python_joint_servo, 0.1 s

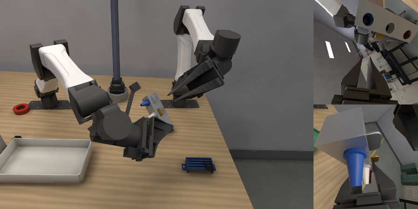R joints 37 49 52 33 38 82, 422 169 182, -12 90 -43, 45 44 78, 32. L joints -5 -17 127 -15 38 40, 419 180 287, 69 -73 -5, 50 52 -69, 18. Camera 805 82 548, -80 12 -59, 10 99 6
right.servo_j([0.638, 0.861, 0.911, 0.577, 0.658, 1.435])
right.gripper.move(0.032)
left.servo_j([-0.088, -0.303, 2.209, -0.255, 0.671, 0.701])
left.gripper.move(0.018)

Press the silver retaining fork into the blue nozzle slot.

right.servo_j([0.663, 0.865, 0.872, 0.660, 0.682, 1.220])
right.gripper.move(0.022)
left.servo_j([-0.141, -0.311, 2.079, 0.063, 0.696, 0.543])
left.gripper.move(0.040)
